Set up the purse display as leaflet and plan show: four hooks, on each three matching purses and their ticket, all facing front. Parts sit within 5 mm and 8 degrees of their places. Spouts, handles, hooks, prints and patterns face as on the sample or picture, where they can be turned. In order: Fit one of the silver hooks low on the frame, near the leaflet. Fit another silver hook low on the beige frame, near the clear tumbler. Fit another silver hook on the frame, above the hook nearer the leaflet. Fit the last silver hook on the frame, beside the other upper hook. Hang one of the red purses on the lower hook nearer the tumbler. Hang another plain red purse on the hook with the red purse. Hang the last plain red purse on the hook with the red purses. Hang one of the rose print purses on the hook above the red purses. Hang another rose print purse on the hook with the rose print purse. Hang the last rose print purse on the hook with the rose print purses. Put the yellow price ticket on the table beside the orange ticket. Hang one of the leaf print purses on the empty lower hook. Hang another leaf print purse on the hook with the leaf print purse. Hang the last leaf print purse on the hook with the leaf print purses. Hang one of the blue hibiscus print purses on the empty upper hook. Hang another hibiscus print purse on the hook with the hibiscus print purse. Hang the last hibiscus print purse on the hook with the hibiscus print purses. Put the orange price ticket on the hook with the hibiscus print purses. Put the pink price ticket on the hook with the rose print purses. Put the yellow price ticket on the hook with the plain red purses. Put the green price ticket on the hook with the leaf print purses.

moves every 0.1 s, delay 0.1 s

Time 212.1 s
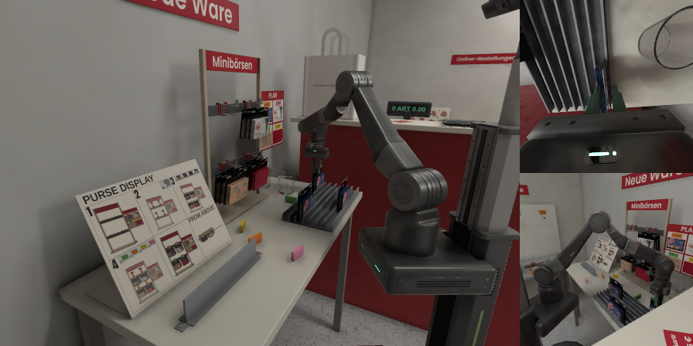C517 R571609610500600500412500548016e586503532

hold
hold
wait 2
R501495499
R501489499
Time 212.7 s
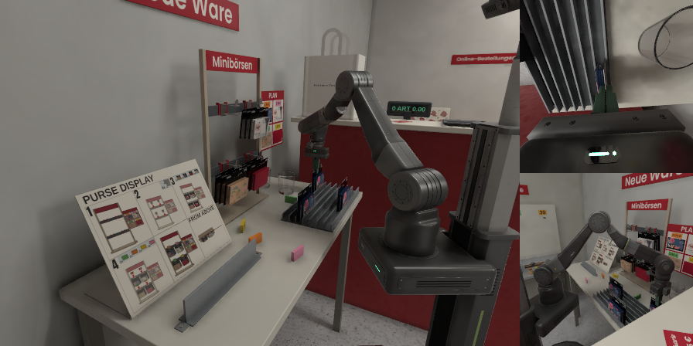C517 R571609610500600500412500548001e586503531

R500481498
R498476496
R492473489
R485472481500500501500
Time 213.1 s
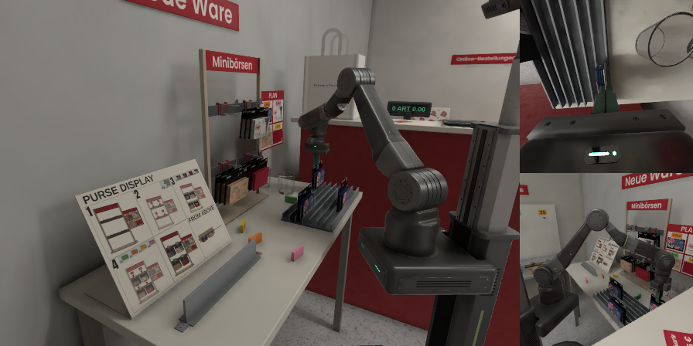C517 R570601609500600500412500548001e587498527

R478472472501500501500
R474472466501500502500
R471472463501500502500
R471473463
